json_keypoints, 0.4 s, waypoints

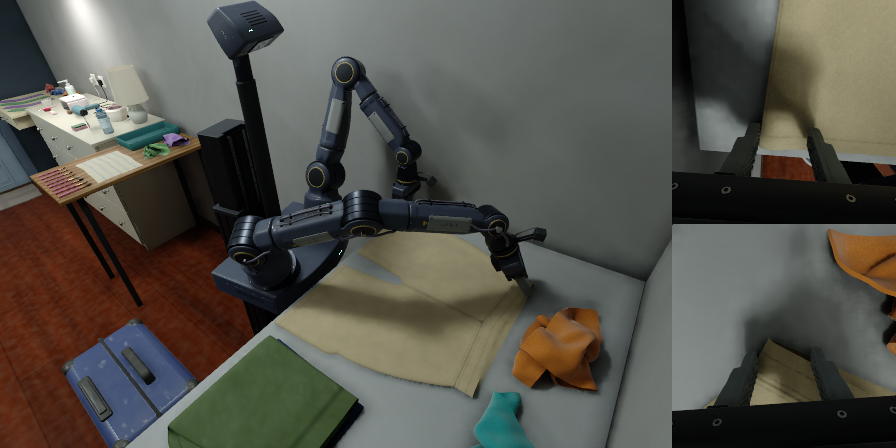R 740 75 878, 51 15 -85, 29 -96 0, 51. L 331 281 873, 0 0 -100, -19 -98 0, 46. Base. Camera 687 -747 1600, -44 69 -58, 87 49 -8
{"right": {"points": [678.7, 57.5, 979.5, 729.2, 109.5, 877.5, 749.9, 41.4, 877.8]}, "left": {"points": [331.1, 281.3, 992.8, 324.9, 249.0, 872.8, 337.5, 313.9, 872.9]}, "base": [0.0, 0.0, 0.000]}

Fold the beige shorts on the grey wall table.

{"right": {"points": [678.1, 57.5, 963.2, 729.3, 108.1, 861.4, 749.0, 42.9, 861.7]}, "left": {"points": [329.9, 281.4, 978.6, 324.2, 248.5, 858.7, 336.8, 313.4, 858.5]}, "base": [0.1, 0.2, 0.000]}
